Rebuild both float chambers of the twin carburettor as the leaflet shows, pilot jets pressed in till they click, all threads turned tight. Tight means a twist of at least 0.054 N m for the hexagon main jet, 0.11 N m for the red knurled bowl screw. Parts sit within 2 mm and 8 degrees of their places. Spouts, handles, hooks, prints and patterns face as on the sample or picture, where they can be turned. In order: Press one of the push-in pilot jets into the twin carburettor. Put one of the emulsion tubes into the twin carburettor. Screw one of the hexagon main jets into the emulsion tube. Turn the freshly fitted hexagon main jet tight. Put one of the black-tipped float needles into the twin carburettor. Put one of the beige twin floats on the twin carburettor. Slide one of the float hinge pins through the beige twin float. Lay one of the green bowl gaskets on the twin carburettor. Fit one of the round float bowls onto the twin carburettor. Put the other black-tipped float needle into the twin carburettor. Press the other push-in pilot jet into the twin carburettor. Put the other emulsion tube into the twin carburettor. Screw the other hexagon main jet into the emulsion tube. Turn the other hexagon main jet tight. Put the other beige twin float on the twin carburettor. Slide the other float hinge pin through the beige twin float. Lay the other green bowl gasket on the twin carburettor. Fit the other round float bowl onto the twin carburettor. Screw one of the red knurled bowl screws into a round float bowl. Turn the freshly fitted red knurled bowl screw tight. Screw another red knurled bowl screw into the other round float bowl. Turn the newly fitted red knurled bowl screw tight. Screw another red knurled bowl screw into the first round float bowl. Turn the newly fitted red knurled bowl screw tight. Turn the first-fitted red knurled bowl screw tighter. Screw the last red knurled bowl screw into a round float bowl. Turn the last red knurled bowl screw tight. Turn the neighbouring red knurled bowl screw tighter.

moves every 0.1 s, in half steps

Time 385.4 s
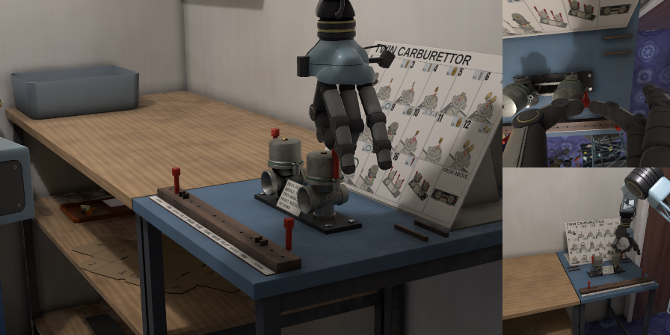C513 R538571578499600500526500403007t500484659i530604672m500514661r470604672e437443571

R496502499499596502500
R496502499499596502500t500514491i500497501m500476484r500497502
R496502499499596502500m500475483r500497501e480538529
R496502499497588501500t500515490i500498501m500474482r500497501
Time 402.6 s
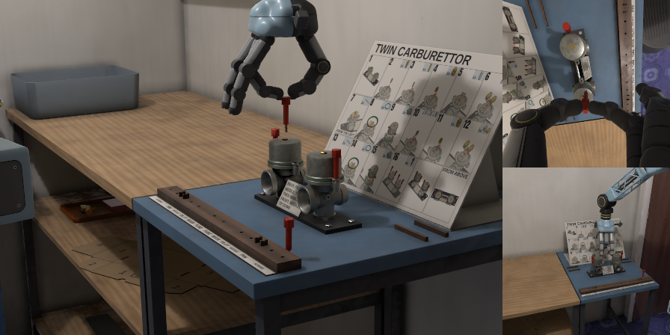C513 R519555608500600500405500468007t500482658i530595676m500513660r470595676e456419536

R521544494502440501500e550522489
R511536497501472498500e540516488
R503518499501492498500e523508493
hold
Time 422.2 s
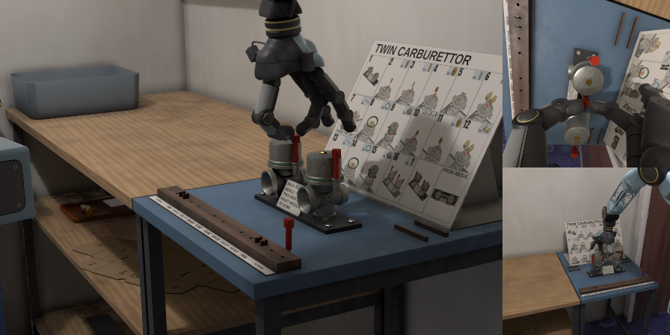C513 R523571607509599508581487558007t500484659i530600675m500514661r470599675e435430560

R497500497498592499500i500498500r500496501
R499500497497592501500
R499500497500590500500i500498501
R499502497500592500500i500497501e454554550
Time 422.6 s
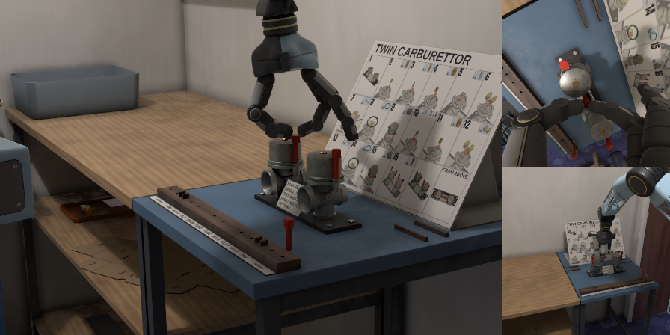C513 R523571607512599499599488491007t500484659i530597675m500514661r470594676e424438570

R497500497500592500500
R499500497497594501500
R499500497497594501500
R499500497498594499500e481558538
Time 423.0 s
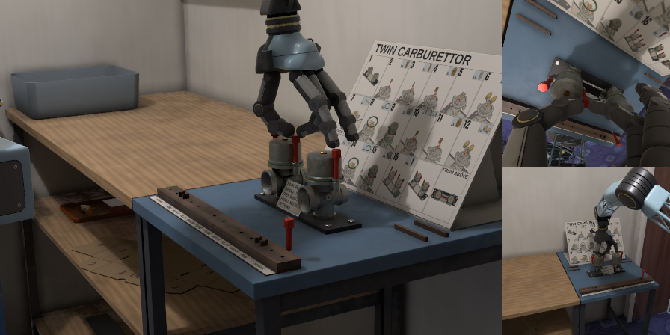C513 R523571607509599492578488439007t500484659i530594676m500514661r470594676e418449579

R499500497500596500500
R499502497500596500500
R499502497500594500500e500548525
R499502497498594499500
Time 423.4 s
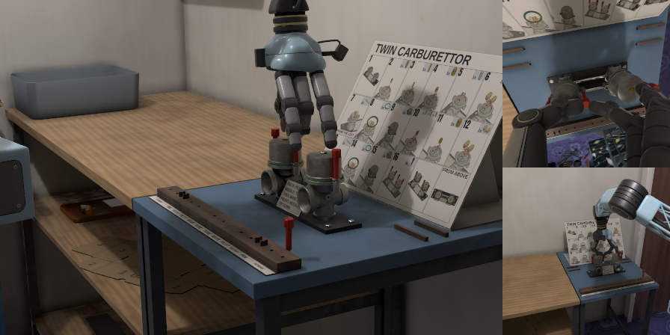C513 R523571607502599488517487402007t500484659i530594676m500514661r470594676e417459585

R499502497499596502500e508546521
R499502497499598502500
R499502497499572502500
R499502497498534499500
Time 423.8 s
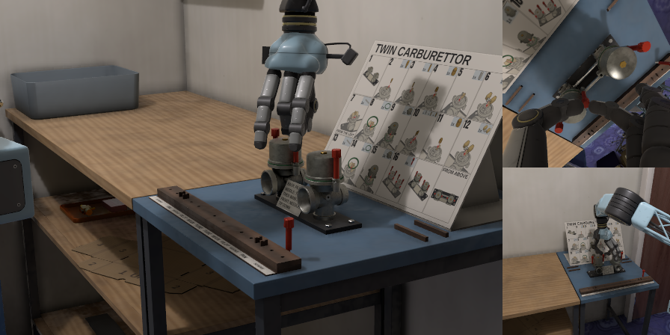C513 R523571607494599488462487408007t500484659i530594676m500514661r470594676e419466588

R496500499500508500500
hold
hold
R496500499500496500500t500511493m500480487
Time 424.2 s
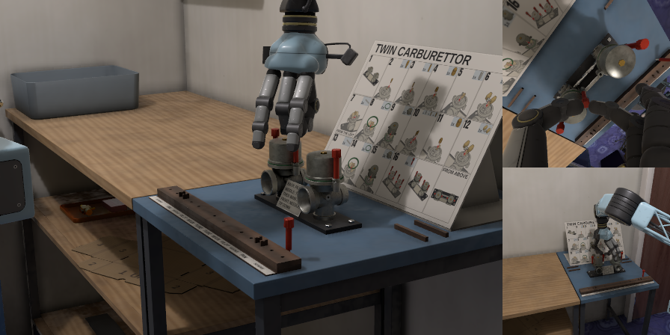C513 R523571607494599489461487409007t500484659i530594676m500514661r470594676e419466588

R496498499500488500500t500503499m500495498
R496494499500456500500t500499500m500501500
R496490499500424500500e487474489
R496488499500406500500t500499500m500502500
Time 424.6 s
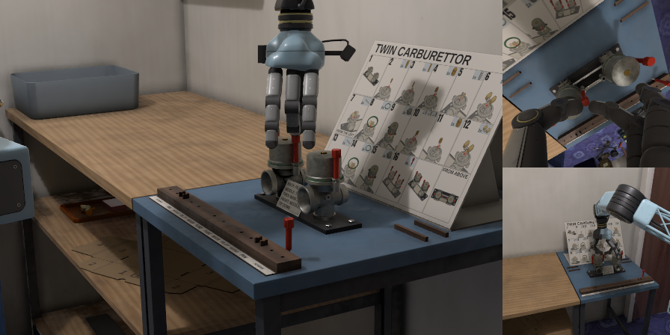C513 R523570607499599488494488401008t500482659i530594676m500514661r470594676e418463587

R496494501500402500500t500498500m500502500
R498498499500402500500t500496500i500507497m500504500r500507497
R498500499500404500500t500497499i500516491m500503499r500518490e493456477
R500500500501406498500t500499499i500517491r500518490
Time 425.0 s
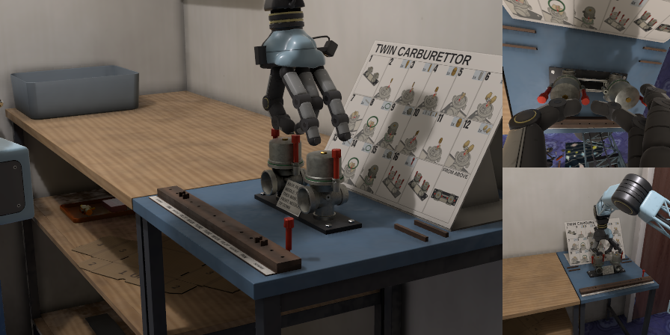C513 R523570607505599489551488415014t500480659i530601673m500517661r470601673e417454582

R498500499501408498500i500516490r500516490
R499498497501408498500i500513491r500512492
R499498496500406500500i500512491r500510492e519446462
R501498498500406500500r500508494
